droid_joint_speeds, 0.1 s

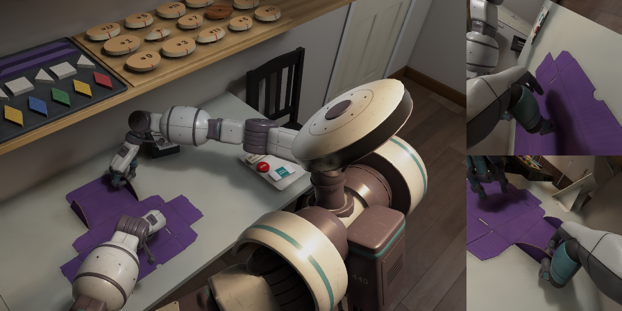R joints 85 12 -67 47 98 -68 -72, 847 49 827, 0 6 -100, -7 100 6, 0, tips 24 47 132, 28 67 133, 9 55 82. L joints 70 61 -75 121 55 -36 -30, 604 150 846, 47 4 -88, -10 99 -1, 50, tips 22 -9 153, 21 -106 154, 9 -54 93. Torso joints 492. Base. Camera -151 662 2087, 45 -56 -69, -73 -67 7

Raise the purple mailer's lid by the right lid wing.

[0.00, 0.01, 0.00, 0.02, 0.00, 0.00, 0.01, 1.00, 0.000, 0.000, 0.000, 0.000, 0.000, 0.000, 0.000, 0.000, 0.000, -0.09, -0.03, -0.01, -0.05, -0.10, 0.07, 0.01, 0.58, 0.000, 0.000, 0.000, 0.000, 0.000, 0.000, 0.000, 0.000, 0.000, 0.000, 0.000, 0.000, 0.00]
